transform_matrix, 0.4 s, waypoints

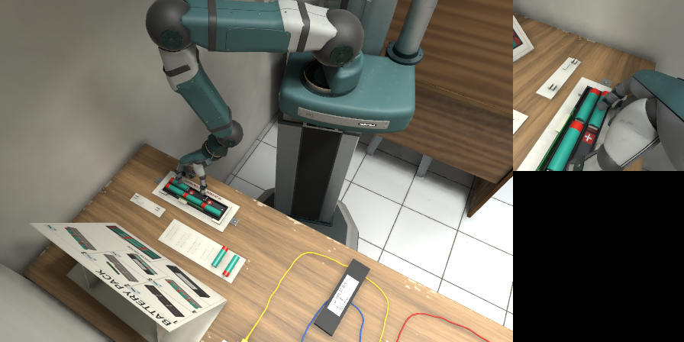R 218 -353 849, 48 -3 -88, -30 -94 -14, 51, tips 15 2 124, 16 91 125, 7 44 74. Base. Camera 756 -7 1832, -54 -14 -83, -22 98 -2
matrix: 0.823 -0.303 0.481 0.218 -0.331 -0.943 -0.027 -0.353 0.462 -0.137 -0.876 0.849; gripper: 0.051; thumb: 0.015 0.002 0.124; index: 0.016 0.091 0.125; middle: 0.007 0.044 0.074
base: 0.000 0.000 0.000

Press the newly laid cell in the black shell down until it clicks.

matrix: 0.823 -0.304 0.480 0.219 -0.334 -0.942 -0.024 -0.353 0.459 -0.141 -0.877 0.836; thumb: 0.015 0.001 0.124; index: 0.015 0.091 0.125
